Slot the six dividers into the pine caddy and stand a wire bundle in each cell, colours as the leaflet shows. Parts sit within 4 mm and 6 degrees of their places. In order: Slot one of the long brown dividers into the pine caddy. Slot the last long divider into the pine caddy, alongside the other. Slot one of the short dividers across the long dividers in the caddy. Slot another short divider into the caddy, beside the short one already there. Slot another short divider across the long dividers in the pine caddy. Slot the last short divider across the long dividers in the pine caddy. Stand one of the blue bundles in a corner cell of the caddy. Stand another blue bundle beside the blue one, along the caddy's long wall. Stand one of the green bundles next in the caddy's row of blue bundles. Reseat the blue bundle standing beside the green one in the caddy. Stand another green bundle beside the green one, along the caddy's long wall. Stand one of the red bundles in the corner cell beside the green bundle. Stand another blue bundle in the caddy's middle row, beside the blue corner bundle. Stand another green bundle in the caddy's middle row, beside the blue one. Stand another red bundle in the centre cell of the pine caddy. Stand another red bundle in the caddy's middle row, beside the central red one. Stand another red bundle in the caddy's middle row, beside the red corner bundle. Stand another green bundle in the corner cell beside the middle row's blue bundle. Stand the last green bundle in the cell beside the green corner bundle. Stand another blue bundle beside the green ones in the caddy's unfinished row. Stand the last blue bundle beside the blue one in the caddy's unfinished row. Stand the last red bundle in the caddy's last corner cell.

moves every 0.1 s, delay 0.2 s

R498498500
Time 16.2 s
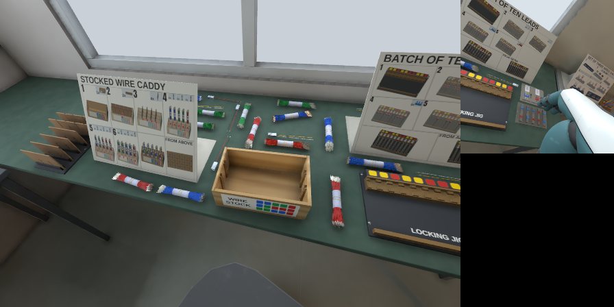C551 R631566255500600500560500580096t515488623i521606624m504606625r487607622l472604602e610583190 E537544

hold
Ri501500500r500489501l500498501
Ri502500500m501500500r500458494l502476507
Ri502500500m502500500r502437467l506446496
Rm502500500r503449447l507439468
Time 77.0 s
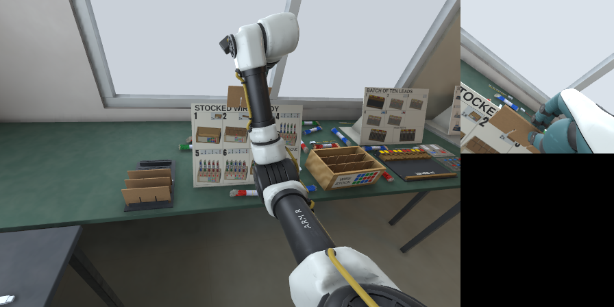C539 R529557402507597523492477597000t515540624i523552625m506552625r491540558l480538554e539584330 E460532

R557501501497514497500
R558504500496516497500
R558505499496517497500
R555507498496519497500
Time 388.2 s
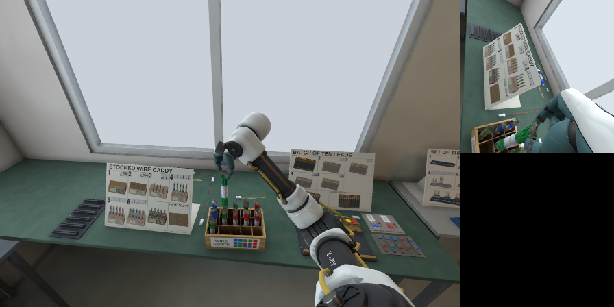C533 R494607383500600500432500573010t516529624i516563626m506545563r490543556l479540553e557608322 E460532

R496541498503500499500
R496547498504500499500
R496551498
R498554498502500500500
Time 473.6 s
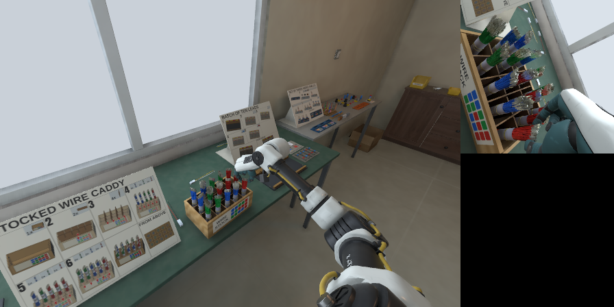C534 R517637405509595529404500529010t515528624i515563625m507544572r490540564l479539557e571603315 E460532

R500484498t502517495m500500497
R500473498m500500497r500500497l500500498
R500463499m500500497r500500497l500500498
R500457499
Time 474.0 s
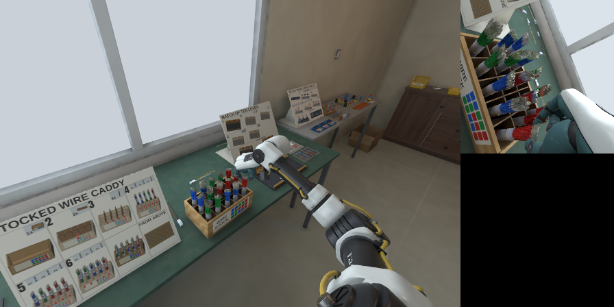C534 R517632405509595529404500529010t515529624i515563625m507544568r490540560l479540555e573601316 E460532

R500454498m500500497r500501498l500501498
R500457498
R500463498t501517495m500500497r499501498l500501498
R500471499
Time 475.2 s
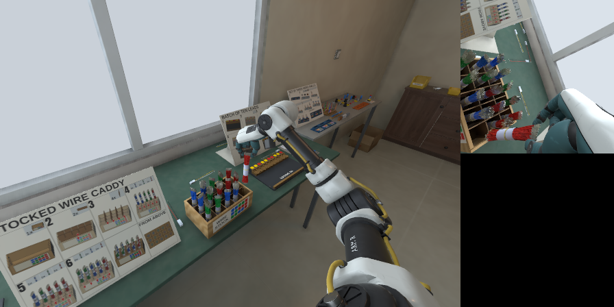C534 R518605405509595529404500529010t515529624i515563625m507545563r490543556l478542551e572591322 E460532

hold
Rl501499501
hold
Rl501499501
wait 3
R497506497
R496516496
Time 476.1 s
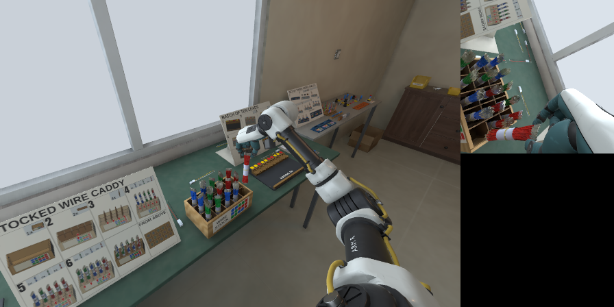C534 R518606405509595529404500529010t515529624i515563625m507545563r490543556l479540552e572591322 E460532

R497529496
R499537498
R500542499
R500541499
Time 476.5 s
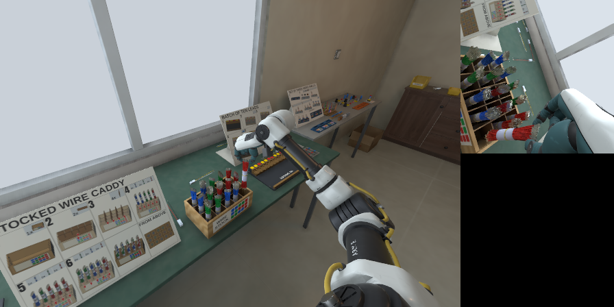C534 R517619404509595529404500529010t515529624i515563625m507545563r490543556l479540552e574595319 E460532

R499537498
R499530498
R499522498
R499514499
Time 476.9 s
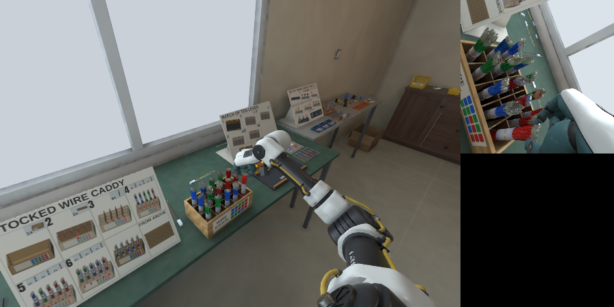C534 R517634404509595529404500529010t515529624i515563625m507545563r490543556l479540552e573601316 E460532

R500507499
hold
hold
hold
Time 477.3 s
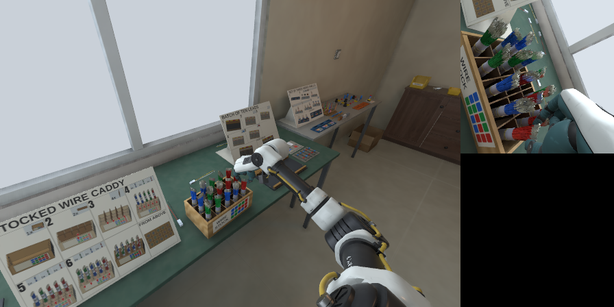C534 R517637404509595529404500529010t515529624i515563625m507545563r490543556l479540552e572604315 E460532

Rt500509498i501492498l500499501
Rt499500500i500499500l500500501
Rt500498500i500502500l500501500
Rt500496500i500504500l500501500
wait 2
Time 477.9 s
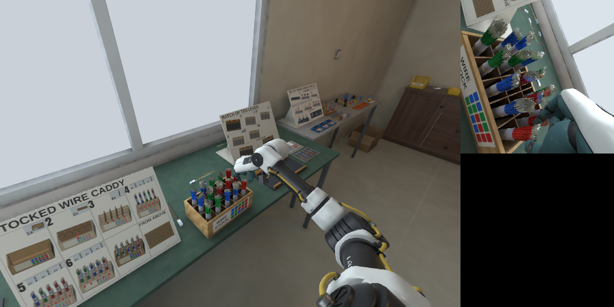C534 R517637404509595529404500529014t515526624i515566625m507545563r490543556l478540553e572604315 E460532

Ri500502500m500499505r500498504l500500502
Rm500498507r500499504
Rm499498507r500498507l501498503
Ri500501500m499500506l501498503
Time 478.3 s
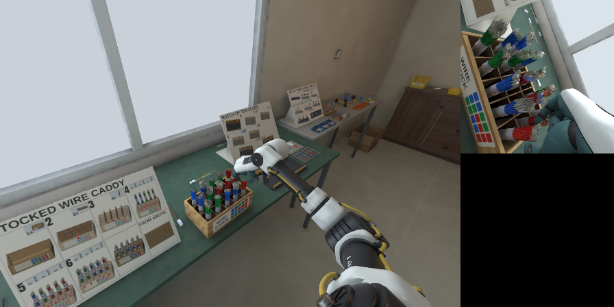C534 R517637404509595529404500529017t514524624i515569625m507544567r490541559l478540554e572604315 E460532

Rm499500505r500499505l501499503
Rm500500502r500500502
Rm500500502r500500502l500500502
R499497499t501494500i500506500
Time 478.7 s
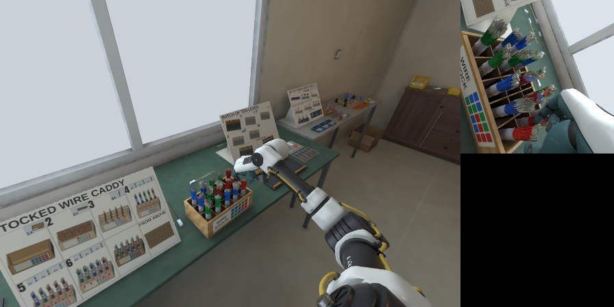C534 R517637404509595529404500529017t514524624i515570625m506543573r490540565l479539558e572604315 E460532

R499489499t501493500i500507500l500500501
R500479498
R500468498t500497500
R500461499
R500461499
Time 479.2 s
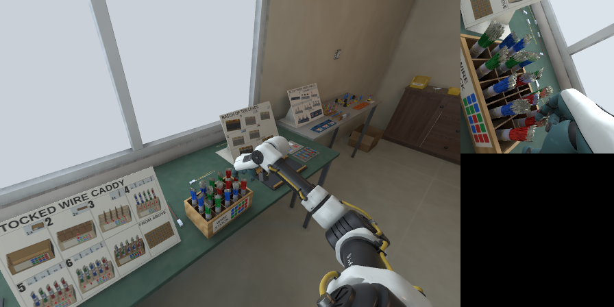C534 R517632404509595529404500529027t515518624i515577625m506543574r490540566l478538559e573600316 E460532

R500466498
R500474498
R499481499
R499489499
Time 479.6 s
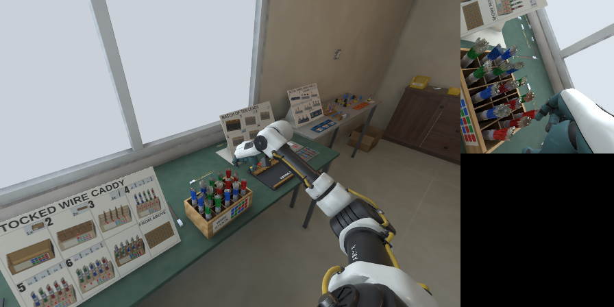C534 R517617404509595529404500529028t515517624i515577625m506543574r490540566l478538559e574595319 E460532

hold
R500498499
hold
hold
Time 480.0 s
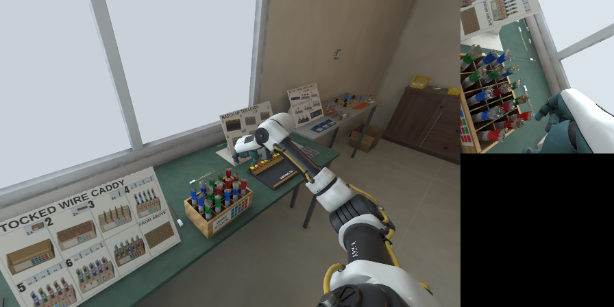C534 R517615404509595529404500529028t515517624i515577625m506543574r490540566l478538559e574594320 E460532

hold
hold
hold
hold
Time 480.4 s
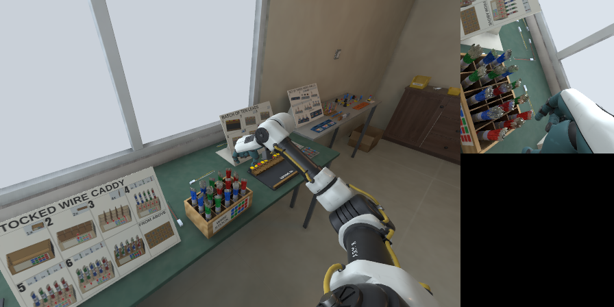C534 R517615404509595529404500529028t515517624i515577625m506543574r490540566l478538559e573594320 E460532

hold
hold
hold
hold
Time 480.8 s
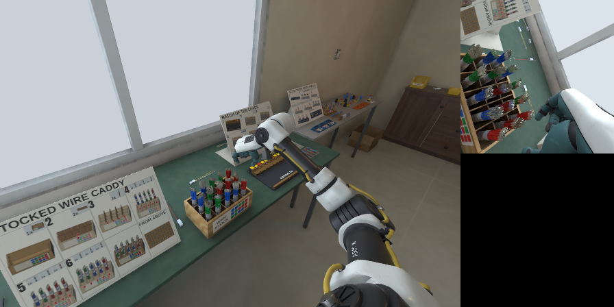C534 R517615404509595529404500529028t515517624i515577625m506543574r490540566l478538559e573594320 E460532

done
